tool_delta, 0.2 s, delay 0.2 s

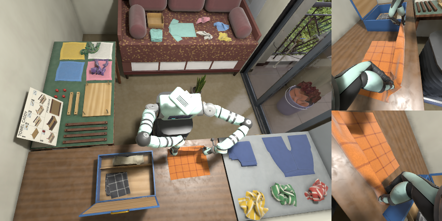R 181 1448 386, -30 86 41, 15 47 -87, 0, tips 12 30 105, 16 39 104, 3 41 106. L 453 1458 407, -6 82 57, 64 -40 65, 0, tips 14 -34 105, 17 -41 105, 6 -41 107. Base. Camera 1580, 8 89 45, 100 -9 0

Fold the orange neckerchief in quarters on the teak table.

R500502498501500500500t502520492i499489495m501492496 L499500499500500500501t500481492i499510496m499509495
